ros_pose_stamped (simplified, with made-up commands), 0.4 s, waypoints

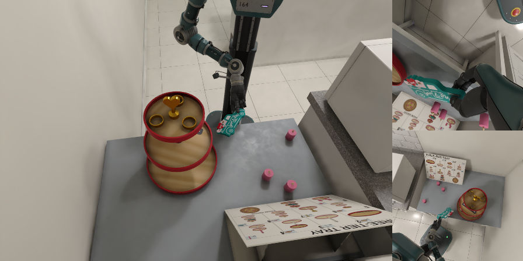R 301 35 819, 95 32 0, 0 1 -100, 6, tips 16 37 123, 23 59 125, 6 58 124, -10 43 56, -22 42 51. Base. Camera 967 23 1579, -56 -16 -81, -25 97 -3
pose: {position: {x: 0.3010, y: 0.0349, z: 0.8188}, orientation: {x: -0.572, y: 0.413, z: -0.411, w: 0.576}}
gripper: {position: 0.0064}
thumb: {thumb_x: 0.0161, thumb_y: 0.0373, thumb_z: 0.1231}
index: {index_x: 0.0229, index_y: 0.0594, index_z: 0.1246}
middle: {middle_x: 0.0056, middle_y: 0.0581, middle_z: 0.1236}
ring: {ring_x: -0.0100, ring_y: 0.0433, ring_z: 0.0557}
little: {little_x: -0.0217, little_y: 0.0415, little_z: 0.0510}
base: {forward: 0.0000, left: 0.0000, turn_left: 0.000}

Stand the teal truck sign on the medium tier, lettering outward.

pose: {position: {x: 0.3013, y: 0.0348, z: 0.8196}, orientation: {x: -0.571, y: 0.413, z: -0.413, w: 0.577}}
gripper: {position: 0.0000}
thumb: {thumb_x: 0.0160, thumb_y: 0.0623, thumb_z: 0.1111}
index: {index_x: 0.0213, index_y: 0.0458, index_z: 0.1191}
middle: {middle_x: 0.0055, middle_y: 0.0477, middle_z: 0.1188}
ring: {ring_x: -0.0104, ring_y: 0.0430, ring_z: 0.0557}
little: {little_x: -0.0211, little_y: 0.0407, little_z: 0.0517}
base: {forward: -0.0009, left: 0.0000, turn_left: 0.007}
